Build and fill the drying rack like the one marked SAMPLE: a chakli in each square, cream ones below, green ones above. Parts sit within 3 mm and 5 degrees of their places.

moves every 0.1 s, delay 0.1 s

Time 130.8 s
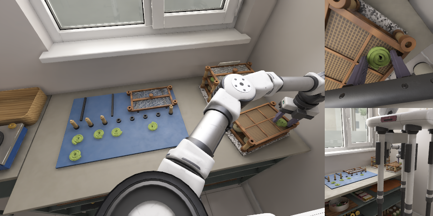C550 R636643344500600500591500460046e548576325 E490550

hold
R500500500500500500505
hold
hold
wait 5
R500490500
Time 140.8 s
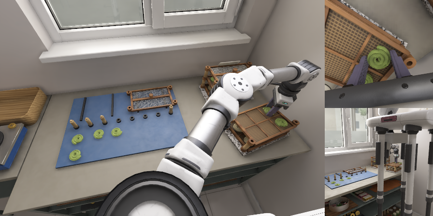C550 R630643361500600500541500591046e546576326 E490550

hold
hold
hold
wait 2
R499490499
R497481499
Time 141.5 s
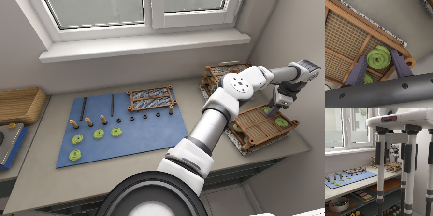C550 R630643361500600500541500591051e546576325 E490550

R488482499
R476489498
R461494497e453481522
R450496495500500500507
R444498494
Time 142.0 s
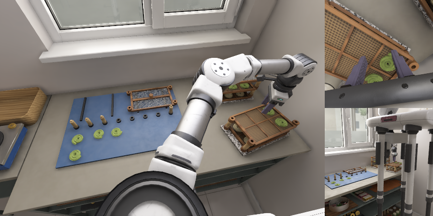C550 R617636360500600501541499591051e533568332 E490550

R443499494499500500500
R443500494
R444500494
R444501494
R444502495
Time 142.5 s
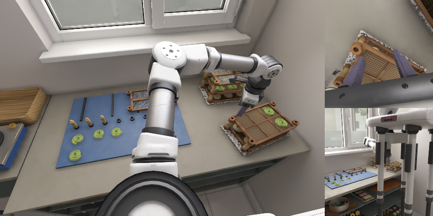C550 R587635357501600501541499591058e502560339 E490550

R444504495
R444506495
R445507494
R445508494
R445508495
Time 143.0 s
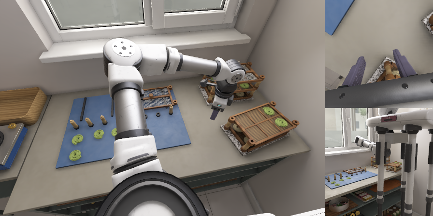C550 R557638355501600501541499591058e473557335 E490550

R444508495
R445507494
R445507494
R445508495e460495471
R445508495
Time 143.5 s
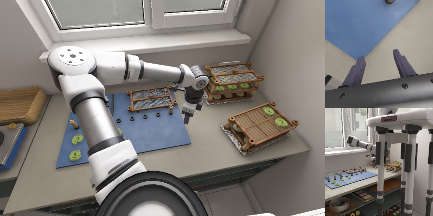C550 R527642352500600501541499591058e448555323 E490550

R445508494
R445508494
R445508495
R445507495
R445507494
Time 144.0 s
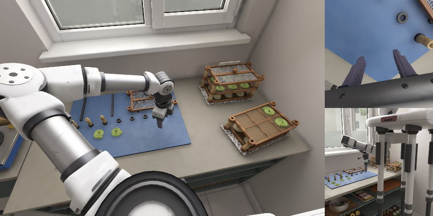C550 R498646350500600500541500591058e428554305 E490550

R445508494
R445508495
R445508495
R445508495
R446508495
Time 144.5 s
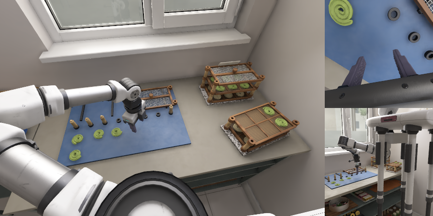C550 R468650347500600500541500591058e416555284 E490550

R448510495
R453513495
R466513496
R479512498
R490507500
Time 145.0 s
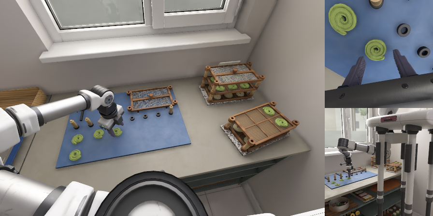C550 R445656345500600500541500591058e410559270 E490550

hold
R500500500
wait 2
R500504500
R501507500
R501508500
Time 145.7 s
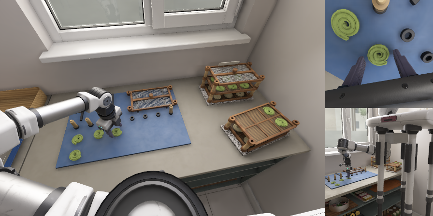C550 R443658345500600500541500591058e410560270 E490550

R500507500
hold
hold
R500500500500500500484
hold
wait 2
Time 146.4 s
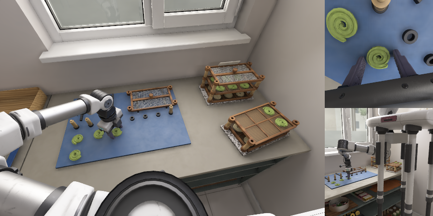C550 R443661345500600500541500591058e409562270 E490550

hold
hold
hold
hold
R501491500
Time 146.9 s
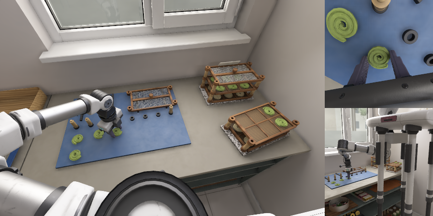C550 R443661345500600500541500591044e409562270 E490550

R504483500
R516483500
R529488499
R542490499
R550490498
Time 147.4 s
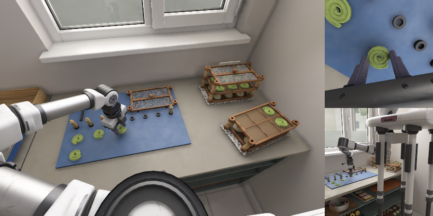C550 R452654344500600500541500591044e411558271 E490550

R554490498
R555491498
R555492498
R555491499
R555491499
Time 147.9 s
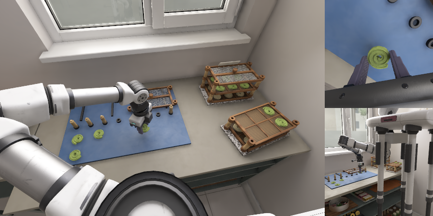C550 R481649343500600500541500591044e417554286 E490550

R554491498
R554491498
R555491498
R555491499
R555491499
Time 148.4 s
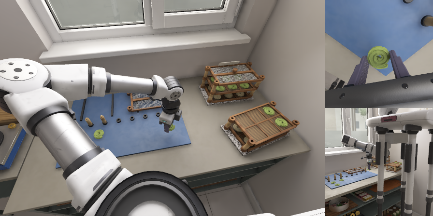C550 R510644342500600500541500591044e430553307 E490550

R554492498
R555492498
R555491499
R554491499
R554491498
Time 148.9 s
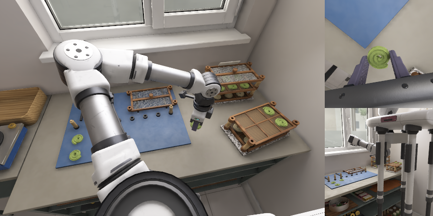C550 R540640341500600500541500591044e452553325 E490550

R555491498
R555491499
R555492499
R555493499
R555494498
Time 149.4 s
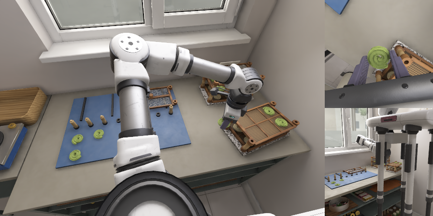C550 R566636340500600500541500591044e478554335 E490550

R555496498
R555498498
R555500499
R555501499
R553502499
